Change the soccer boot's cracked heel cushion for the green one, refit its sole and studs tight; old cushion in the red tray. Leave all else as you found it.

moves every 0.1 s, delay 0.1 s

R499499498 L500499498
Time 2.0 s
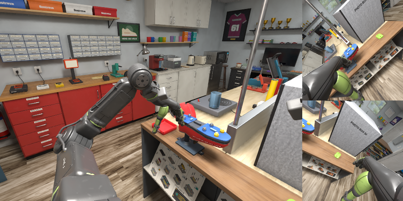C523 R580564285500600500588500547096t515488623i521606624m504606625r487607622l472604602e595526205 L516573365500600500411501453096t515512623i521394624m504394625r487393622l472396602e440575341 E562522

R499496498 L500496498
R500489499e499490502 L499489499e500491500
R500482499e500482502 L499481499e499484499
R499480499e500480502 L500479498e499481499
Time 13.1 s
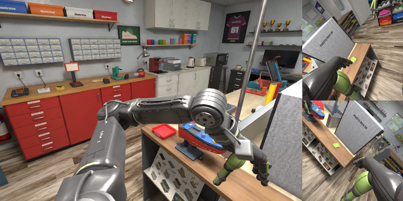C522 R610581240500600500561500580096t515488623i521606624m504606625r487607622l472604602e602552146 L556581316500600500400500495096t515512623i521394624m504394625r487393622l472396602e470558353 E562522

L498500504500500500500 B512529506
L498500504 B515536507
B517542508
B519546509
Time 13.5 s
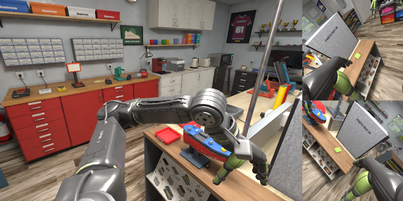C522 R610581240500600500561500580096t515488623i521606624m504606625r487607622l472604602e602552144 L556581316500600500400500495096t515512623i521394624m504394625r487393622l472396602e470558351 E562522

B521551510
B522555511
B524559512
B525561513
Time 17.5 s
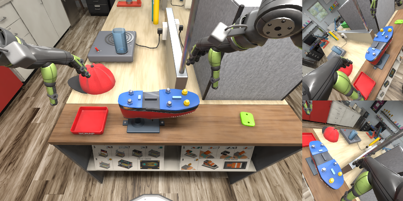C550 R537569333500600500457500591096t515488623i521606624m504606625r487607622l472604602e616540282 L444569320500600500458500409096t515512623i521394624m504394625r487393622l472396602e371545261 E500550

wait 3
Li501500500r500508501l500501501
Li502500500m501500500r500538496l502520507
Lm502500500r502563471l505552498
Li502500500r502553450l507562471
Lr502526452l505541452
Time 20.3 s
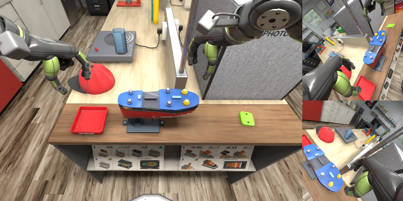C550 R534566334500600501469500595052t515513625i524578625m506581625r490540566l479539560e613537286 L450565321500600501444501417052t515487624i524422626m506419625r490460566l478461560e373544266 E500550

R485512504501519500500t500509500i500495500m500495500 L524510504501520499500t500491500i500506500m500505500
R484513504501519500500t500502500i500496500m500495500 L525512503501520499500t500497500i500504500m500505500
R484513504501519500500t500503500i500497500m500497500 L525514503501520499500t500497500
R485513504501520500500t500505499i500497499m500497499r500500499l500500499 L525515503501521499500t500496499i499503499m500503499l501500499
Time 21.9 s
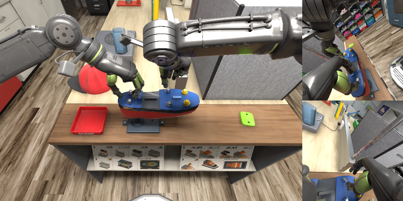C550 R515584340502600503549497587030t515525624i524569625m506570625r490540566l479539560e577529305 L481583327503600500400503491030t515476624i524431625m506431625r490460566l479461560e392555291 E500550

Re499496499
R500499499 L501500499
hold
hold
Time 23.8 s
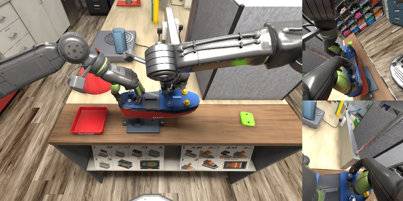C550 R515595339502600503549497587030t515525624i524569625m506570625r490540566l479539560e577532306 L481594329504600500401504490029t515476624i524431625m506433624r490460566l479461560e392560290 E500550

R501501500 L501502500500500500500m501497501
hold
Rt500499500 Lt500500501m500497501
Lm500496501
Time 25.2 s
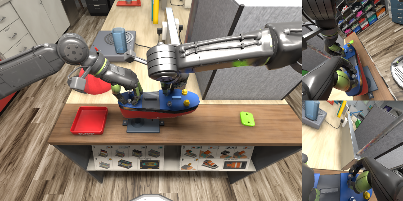C550 R515595340501600503546497589019t515530624i524566626m506561625r490540566l479539560e578533306 L481594329504600500401504486014t515469625i524440625m507439626r490460566l479461560e392560290 E500550

R501499499501488500500t500504500m500495500 L500499498501488501500t500494498i499502499m500504498
R501499499500476500500t500500499i500499500m501500500 L500499498500475501500t501487496i498505497m499508497r500500498l500500498
R501499500500464500500t500507498i499495499m500497498r500500499l500500499e534500486 L500499498500463501500t502482495i498508497m499510497r500500497l501500497
R501499500500458500500t500514495i499492498m500494497r500500497l501500497 L500499499500458500500t502483495i498508497m499510496r500500497e497498498
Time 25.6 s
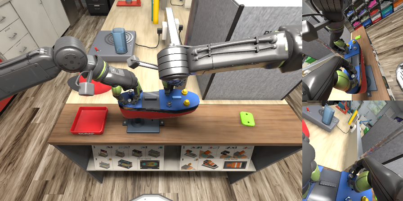C550 R515595340501600503527497596015t516532624i524566626m506559626r490540566l479539560e583533304 L481594329503600501406503466012t515467624i524441625m506438625r490460566l479461559e390559288 E500550

R500499500500456500500t500511497i499495498m500496498 L500500499500455500500t503483494i498509497m500511496r500500497l501499497
R500499501500456500500t500509497i500497499r500500497 L500500499500454500500r500500497
R500499501500458501500t500511497i500496499m500495498r500500497l501500498e525499483 L500500499500457500500t502487495i499508497m500510496r500500497l500500498
R499499500501462501500t500514496i499495499m500494498l500500498 L499501500500461500500t501494498i499505498m500507497r500500497l500500498
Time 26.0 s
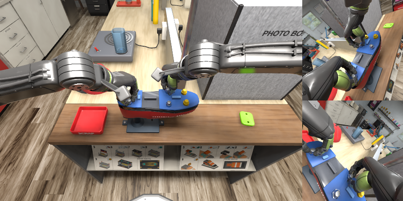C550 R515596341499600502457497590012t516534624i523563625m506558625r490540563l479539557e598535297 L480594329502600504453504412008t515463623i523442625m506439626r490460561l479460555e391558290 E500550

R499499500501464500500t500516495i499493498m499493497r500500497l500500498 L499501499499463501500t500497499i500502499m500505498r500499499l500499499
R498499500500465500500t500517494m499492496r500500497l500500498 L499501499499464501500
R498499501500466500500t500518494i499492498m499491496l500501498 L499501499499464501500r500499501l500500501e534500521
R498499500501466500500t500518493r500501498l500501498e499528506 L498501498499465501500i499502500r500499501l500501502e534487519
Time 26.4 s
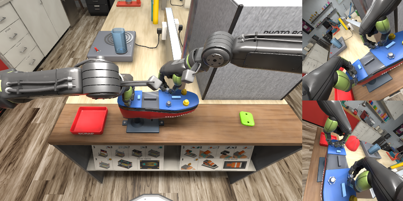C550 R515596341497600501417497556011t516534624i524562625m506558624r490540559l479540554e603535293 L480594329501600504505504400009t515465624i524442624m506440625r490459560l479459554e403559299 E500550

R497499500501464500500t500519493r500501498l500501498e493542511 L498502498499464501500t501495499r500500501e534473518
R498500500500458500500m500494497e484548515 L498502499499458501500e538462516
R497500499500453500500 L498502499499452501500e542452512
R497500499500464500500t500518493i498492497r499501499l500501499 L497502499499464501500e532463506
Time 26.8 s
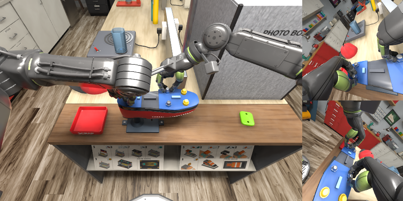C550 R515595342496600500400496502010t516535624i524562625m505557624r490540557l478541552e600550297 L480593329499600504560504420009t515466624i524442625m506441625r490459561l478460556e418548307 E500550

R497500498 L497501498499483501500
R497500498500496499500
Ri499491497r500502499
hold
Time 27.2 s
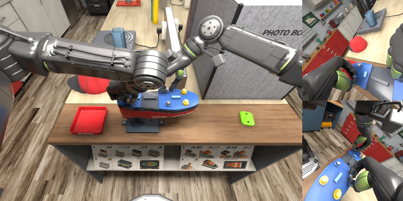C550 R514595341496600499402495479010t516535624i523563625m505557624r490541556l478542551e594553301 L480593329497600503577504437009t515467624i523442625m506442624r490459561l478460556e426538308 E500550

Rt499516494i499492497m500494497 Li500501499m500501499r500500501
R498500498500500499500t499507498i499497499m500497499r500499500 L499502499499501500500t500497499i500501500m500501500
R499501498500501499500t500499500i499501500m500501500 L501502500499502500500t500501500i500499500m500499500r500500499e503495500
R500500498500505499500t500498500i500503500m500503500 L501501500499506500500t500503500i500497500m500497500r500500499e501486498
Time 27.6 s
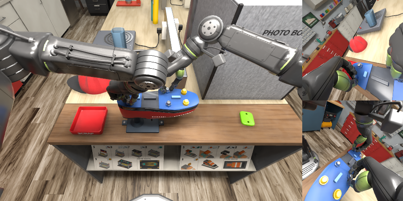C550 R515595341496600499402496479011t516534624i524563625m505557624r490542556l478542551e594553301 L480593329497600503577505436010t515467624i524442625m506442624r490459562l478460556e426538308 E500550

R500498499500511499500t500497500i500505500m500505500 L501500499499512500500t500504500i500495500m500495500e496483496
R500497499500523499500 L500499499499523499500t500505500i500492501m500493501r500500502l500500501e484484492
R500496498500536500500t500498500i500501500e520478486 L499497498499536499500t500504500l500500502
R500496497500542500500t500497500i500498500m500504500r500499504l500499501e518461485 L498496497499543499500t500502500i500497500r500500504l501501502
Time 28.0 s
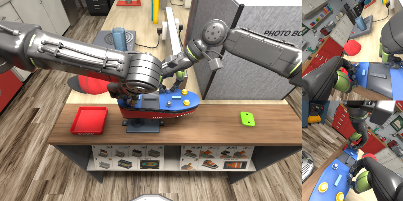C551 R515595341497600500400497505019t516531624i523567625m505562624r490542556l478542551e599552298 L481593329498600503558504419021t515472624i524436625m506436625r491459562l478460556e424532306 E500550

R500496497500539500500i500498500m501504500l501498505e511462488 L498497497500541499500r500500502l501501502
R499498498500535501500m501503501r500499507l500499504e505473492 L498499499500536499500r500500502l500500502
R499499499500534501500t499498501i500500501m501502501l500499503e497476497 L499499500500534499500r499500502
R500500499500534500500r500499503l501498503 L499500499500535499500l500500501
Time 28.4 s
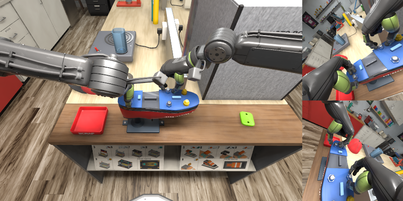C550 R516594341497600502418497557022t516528624i523566625m506566625r490540562l478540555e605538293 L481593329500600503503503400024t515473624i524434625m506434625r491459565l479461559e408531300 E500550

R499500498500536500500r500500502l501498503 L499500498500536499500
R499500498500537500500r500500502 L499500499500537499500
R499499499500537500500 L499500499500537499500
R499499499500536500500r500500501l500501501e474493515 L499500499500536499500e483503485
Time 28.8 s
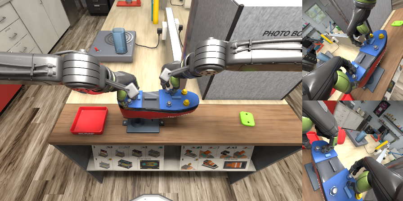C550 R516595341499600503459497591024t514528625i523566626m506566625r490540565l479538558e600532295 L481593329501600503451503413024t515473624i524434625m506434625r490460566l479461560e394535291 E500550

R499500498500536500500r500500501 L500500499500536499500
R499500498500536500500l500501501 L500499500501536499500
R499501498500535500500e466495515 L500500500501536499500
R500500499500534500500 L501500500501535499500e503526507
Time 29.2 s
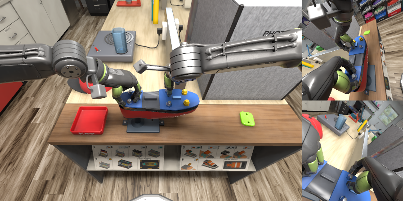C550 R515595340500600503511497599024t515527625i523566626m506566625r490540566l479539559e589530301 L480594329503600502413503450024t515473624i524434625m506434625r490460566l478461560e389537287 E500550

R500500499500533500500 L501500499501534500500e505537510
R500500498500523500500 L500500498500525500500
R500500498500510500500 L501499499500512500500
R501499498500503500500
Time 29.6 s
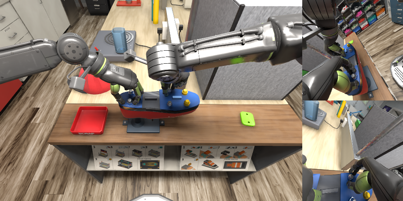C550 R515595340501600503547496588024t514527625i523566626m506566625r490540566l479539559e577528305 L480594329504600500401504487024t515473624i524434625m506434625r490460566l478461560e391548289 E500550

hold
L501500498500500500500
hold
L500499499
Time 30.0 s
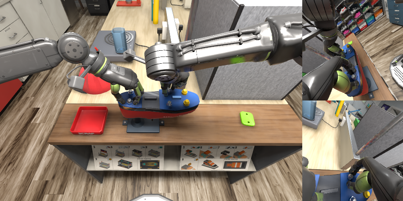C550 R515595340502600503549497587024t515527625i523566626m506566625r490540566l479539559e576529306 L481594329504600500401504491024t515473624i524434625m506434625r490460566l478461560e391548290 E500550

hold
hold
L500499499
hold
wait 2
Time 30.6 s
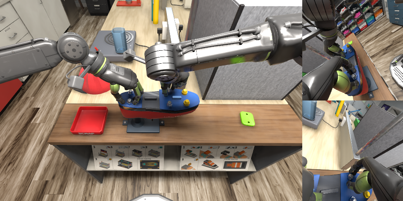C550 R515595340502600503549497587024t515527625i523566626m506566625r490540566l479539559e576529306 L480594329504600500401504490024t515473624i524434625m506434625r490460566l478461560e391548290 E500550

Rt500506500i500494500m500495500 Lt500495500i500504500m500505500
R501500499500499500500 L501499499500499500500
R501500499500498500500t500507500i500493500m500495500 L501499499500498500500t500495500i500504500m500505500
R500500499500498500500i500498499m500495500 L501499499500498500500t500496500i500504500m500500499
R500500499500497500500t500501499m500495500 L501499499500497500500t500496500i500504500m500499499
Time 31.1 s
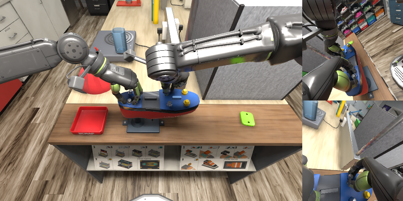C550 R515595340502600503548497588015t515532625i524562626m506562625r490540566l479539559e576529306 L480594329504600500401504489016t515469624i524438625m506438626r490460566l478461560e391548290 E500550

R501500499500496500500t501506498i499494498m500499499 L501500499500496500500t500501500i500502500m500499500
R501500499500493500500t501513496i499491498m500497497r500501498l500500499 L500500499500493500500t501494498i499502499m500504499r500500499
R500500499500488500500t501516495i499490497m500496497r500500497l501500497 L500499499500489501500t501487496i499504498m500507498r500500497l501500497
R501500499500478500500m500495498r500500497 L501499499500478501500
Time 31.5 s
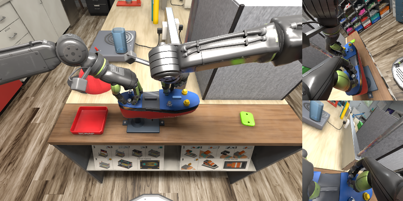C550 R515595340501600503540497592013t515533625i524560626m506560625r490540565l478539559e578529305 L480594329504600500402504480013t515467624i524439625m506438625r490460566l479461560e390548289 E500550

R502500500501468500500i498491497m500494498r500500497l501501497e529502489 L501499499501467501500t501489497i499505498r500500497
R502499500501464500500t503516495i498491497r500500497 L501499498501463500500r500500497l501499497e498495497
R502500500500462500500t503518494i497490497m499493497r500500497l500500498 L501499499500461500500i499506499m499506498
R502500501500461500500t503519494r500500497l500500498 L501500500499459500500t502488496i499507498m499507497r500500497l500500498
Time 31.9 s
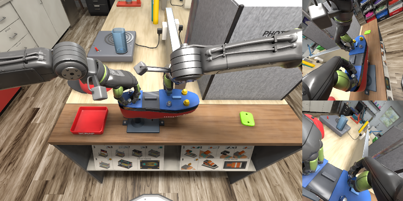C550 R515595341500600504494496600011t515533624i525560626m506560625r490540561l479540555e589529301 L480594329503600503422504438011t514466624i524439625m507438625r490460562l479460556e388544287 E500550

R502500501500461500500l500500498e527503484 L502500500500459501500t502486495i498508498m499508497r500499497l500500498
R502500501500463500500r500501497l500501498e519497486 L501499500500461501500t502485495i498508497m500508497l500500498
R501500501500465501500 L501499500500464500500r500499497l500499498
R501500501500467501500 L501500500500466500500l500499498
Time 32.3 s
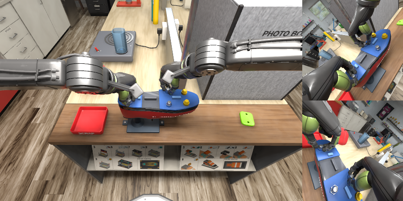C550 R515595341499600503441497581011t515534624i524560626m505559624r490541558l479540552e600531295 L481594329501600503469503405010t515465624i524440625m506440625r490459559l479460553e395543293 E500550

R501500501500468500500t501518494i498488496r499501499l500501499 L500500500500466501500
R500500502500468500500 L500500500500466501500r500499499l500499499
R500500502500468500500e500533507 L501500500500467501500e534496518
R500500501500467500500r500501499e497545509 L501500500500466501500e536484515
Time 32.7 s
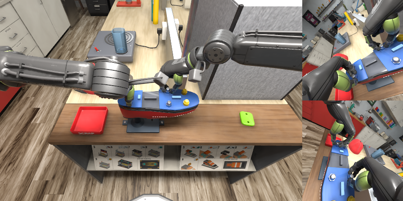C550 R515595341497600502410497544010t515534625i525560626m505558624r490542557l478542551e603535293 L481594329500600504519504402010t515466624i524441625m506440625r490458557l478459551e407543302 E500550

R499500501499461500500m501496499e487550514 L500501500499460501500e542468511
R499501500499454500500e474542519 L500501500499453501500e548459507
R499501500499463501500 L500500500500463501500e538469503
R499501499499482500500 L499500500500482500500
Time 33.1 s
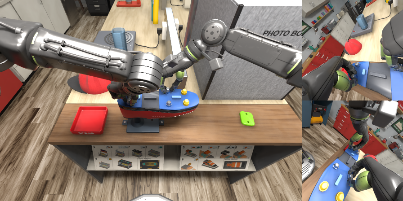C550 R515595342496600500401496487010t515534624i525561626m506558624r490542556l478542551e598553299 L481594329497600502571504430010t514466624i524441625m506440625r490458556l478459551e425531307 E500550

hold
L499500499
Rt501517494r500501500 Lt503485495i499506498r500499499
Rt500508498i498494498m500498499 Lt501493498i499503499m500503499r500499500e501496499
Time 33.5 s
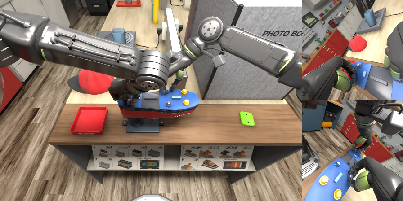C550 R515595342496600499402496479010t515534624i525561626m506559625r490542556l478542551e595555301 L481594329497600502577504436010t514466624i524441625m506440625r490458556l478459551e430528307 E500550

R500500498500501499500t500499500i500501500m500501500r500499500 L499500500500501500500t500501500i500499500m500499500r500501500
R500500498500505500500t500498500i500502500m500502500r500499500 L499500499500505500500t500502500i500498500m500498500r500501500e500489496
R500499499499511500500t500496500i500504500m500504500 L499499499500511500500t500504500i500496500m500496500e496486494
R500497499499522499500t500493499i499507499m500507500r500499502l500499501 L499497499500522500500i500496500m500496500
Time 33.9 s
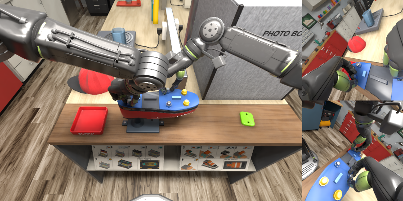C550 R515595341496600500402496482014t515533625i525562626m506560625r490542556l478542551e596554300 L481594329497600502575504434014t514468624i524440625m506439625r490458556l478458551e430525306 E500550

R499496499500534499500t500493500m500508501r500499504l501497503 L499496499500535499500i500498500
R499496498501541500500t500497500i499503499m500504501l501498505e519459485 L498496498500542499500t500502500i500498500r500500503l500501501
R499497497501540501500i499499500m500500501r500499506l500499503e513451487 L498497497500541499500t501502500m500499500r500501504l501502505e457507486
R500497497500537501500m500499500l500500502 L498498497500538499500r500501507l500501504
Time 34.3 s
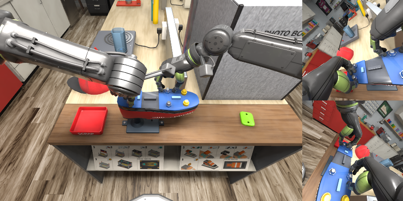C550 R515595341498600502406497534027t515526624i524569625m506568626r490541560l479539555e603546295 L481593329498600503530504405021t514472624i524436625m506435625r490458558l478459552e418522301 E500550

R499499498499535501500i500498500r500500504l500500502e498477497 L499500499500536499500i500499501l500501503
R500499499499536500500r500500502 L499500500500536499500i500499501r500500504l500500502
R499500499500537500500r500500502l500500502 L499500499500537499500
R499500498501538501500 L498500499500538499500r500500502l501500502e469508479
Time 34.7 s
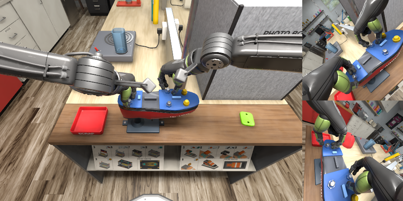C550 R516595341498600502436497577025t515527624i524567625m506567625r490540565l478539557e603534293 L481593329501600504476504403023t515473624i524434626m506434625r490459564l478460556e402527295 E500550

R499499499501537501500l501500502 L498500499500537499500
R499499499500534500500e476493514 L499500499500534499500l500500502
R499500498500532500500 L500501499500532500500l500500502
R499500499500532500500 L500500499500532500500
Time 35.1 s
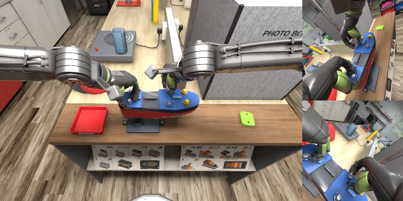C550 R516595341499600504483496598025t515527624i524567625m506567625r490540566l479539559e596531298 L480594329502600502430503429023t515473624i524434626m506434625r490459566l478460558e392529287 E500550

R499500499500532500500 L500499500500532499500
R500500498500532500500e468496513 L501499500501533499500e497530506
R500501498500532500500 L501500499501534499500e499541509
R500500498500527500500 L500501498500529499500e504537510
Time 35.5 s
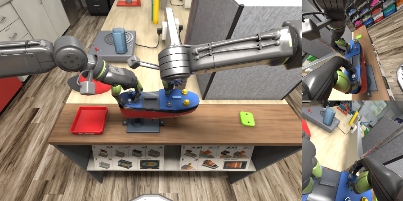C550 R515595340501600504530496595025t515527624i524567625m506567625r490540566l479539559e583530304 L481594329503600501405504469023t515473624i524434626m506434625r490459566l479461559e390536287 E500550

R500500498500516500500 L500500499500517500500
Le502510503
R501500499499501500500 L502498498501502500500
R501500499
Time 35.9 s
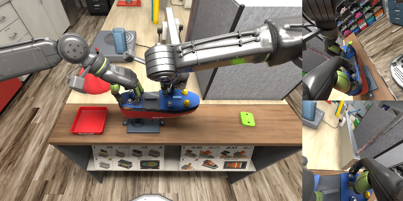C550 R515596340502600504549496587025t515527624i524567625m506567625r490540566l479539559e576530306 L480594329504600500401504490023t515473624i524434626m506434625r490459566l479461559e391546290 E500550

R501499499500500500500
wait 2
R501499499500499500500t500503500i500496500m500496500 L501499499500499501500t500497500i500504500m500503500
R501499498500498500500t500505500i500495500m500495500 L501499499500498501500t500495500i500506500m500504500
Ri500495500m500495500 L501500499500498500500i500506500m500504500
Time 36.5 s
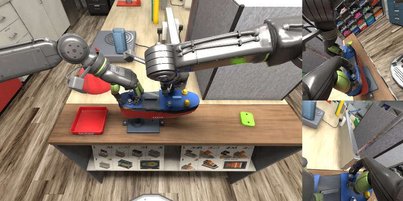C550 R515596340502600503549497587024t515528624i524566625m506566625r490540566l479539559e576530306 L481594329504600500401504490022t515472624i524435626m506435625r490459566l479461559e391547290 E500550

R500499499501498500500t500504500i500495500m500495500 Lt500496500i500506499m500504500
R500499499500497500500t500504500i499500500m500495500 L500499499500498500500t500496500i500501499m500505500
R500499499500496500500t500501500i500498500m500499500 L500499499500496500500t500499500i500502499m501500500
R500500499500493500500t501506498i499495498m500497498r500500499l500500499 L500499499500493500500t501493498i499505499m500502499r500500499l500500499
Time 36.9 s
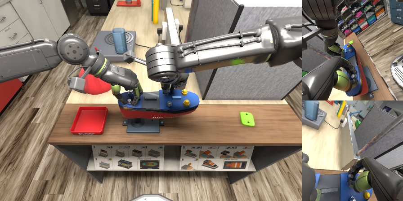C550 R515595340502600503546496589015t515532625i524562626m506560626r490540566l479539559e577530306 L481594329504600500401504488014t515468625i524440626m506439626r490459566l479461559e391547289 E500550

R500500499500489500500t501512496i499492498m500495497r500500497l500500497 L500499499500488500500t501488496i498508498m500505497r500500497l501500497
R501499499500479500500 L500499499500478501500
R501499499500469500500r500500497l501500497e531500488 L500499499500468501500i499508498m500507498r500500497
R501499500500464501500r500500497l501501498 L501500498500464501500t502488496i499509497m499507497r500500497l500500498
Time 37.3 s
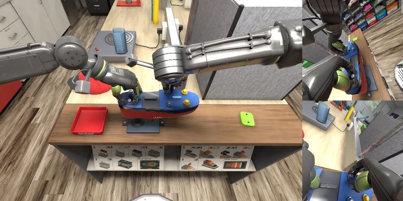C550 R515596340501600503529497596012t515533624i524561626m506560625r490540564l479539557e582530304 L480594329503600501405503468012t515466624i524440626m506439625r490459563l479460557e389545288 E500550

R501499500500463500500r500500497l501501498 L500500498500462501500t502486496i498510497m499508497l500500498e504495503
R501499500500462500500r500500497l500500498 L500500499500461500500t502484495i497510497m499509496r500500497l500500498
R501499500500462500500m499495498r500500497l500500498e528505484 L501500499500460500500r500500497l500499498
R500499500500463501500t501513496i498492497m499494498l500500498e519498486 L500499500500461500500l500499498
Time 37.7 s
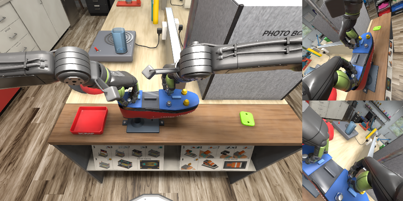C550 R515595341500600503474497597012t515533624i524561626m507559625r490540560l479540554e596532298 L480594329502600503436503423010t515466624i524441626m506439625r491460560l479460555e390541288 E500550

R500500500500465500500t501515495i498491497m500494497r500501498l500501498 L500500500500463501500t502485495r499499498l500499498
R500500500500466500500t501516495 L500500500500465501500
R500499500500466500500r499501498 L500500500500465501500
R500499500501467501500r499501499l500501499 L500500500500466501500m500507497r500499499l500499499
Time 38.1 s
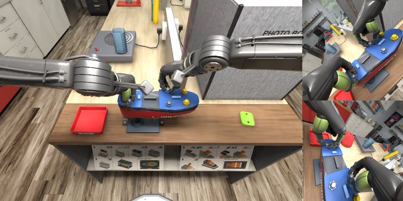C550 R515595341498600502429497570012t515533624i524561626m506559625r491540558l479541552e602532293 L481594329501600503486503401010t515466624i524441626m505440625r490459557l478459552e400540297 E500550

R499499500501468500500e502531505 L500500500500467501500e534497518
R499499499500467500500e497541509 L500500499500467501500e535492515
R499500499500461500500t501513495m499495498r500502499e487547513 L500500499500461501500t502483494r500499499l500500499e541476512
R499500499501454499500t500510497i499492498m500497499e475542518 L500500499500453501500e549461507
